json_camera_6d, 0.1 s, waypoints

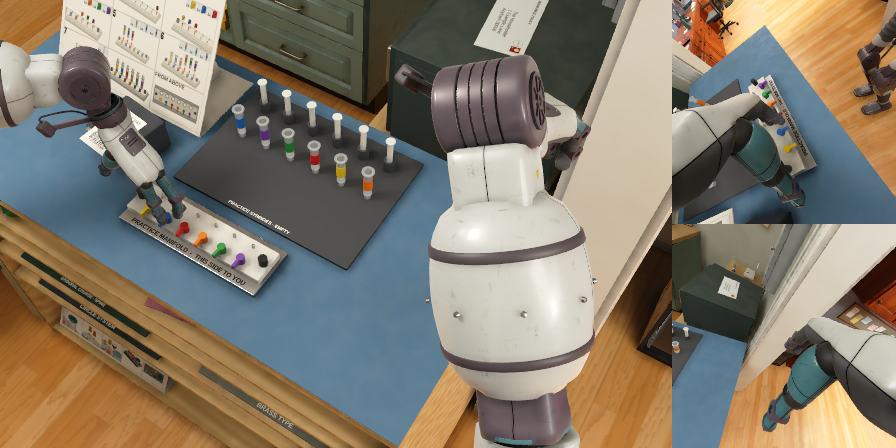R 213 -51 880, 2 57 82, 76 -54 36, 119, tips 21 -14 152, 30 130 154, 6 130 155. L -374 -61 1386, -21 44 87, -82 -57 8, 119, tips 21 14 152, 34 -129 154, 7 -144 153. Base. Camera 1189, -2 -57 -82
{"right": {"position": [0.213, -0.051, 0.880], "rotation": [-0.647, -0.619, 0.446, 0.763, -0.539, 0.358], "gripper": 0.119, "thumb": [0.021, -0.014, 0.152], "index": [0.030, 0.130, 0.154], "middle": [0.006, 0.130, 0.155]}, "left": {"position": [-0.374, -0.061, 1.386], "rotation": [-0.532, 0.697, -0.481, -0.819, -0.567, 0.085], "gripper": 0.119, "thumb": [0.021, 0.014, 0.152], "index": [0.034, -0.129, 0.154], "middle": [0.007, -0.144, 0.153]}, "base": [0.000, 0.000, 0.000]}

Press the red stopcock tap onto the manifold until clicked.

{"right": {"position": [0.212, -0.050, 0.881], "rotation": [-0.647, -0.620, 0.444, 0.762, -0.538, 0.360], "gripper": 0.119, "thumb": [0.021, -0.014, 0.152], "index": [0.030, 0.130, 0.154], "middle": [0.006, 0.130, 0.155]}, "left": {"position": [-0.358, -0.051, 1.380], "rotation": [-0.517, 0.706, -0.485, -0.826, -0.559, 0.066], "gripper": 0.119, "thumb": [0.021, 0.014, 0.153], "index": [0.034, -0.130, 0.154], "middle": [0.009, -0.131, 0.155]}, "base": [0.000, 0.000, 0.001]}
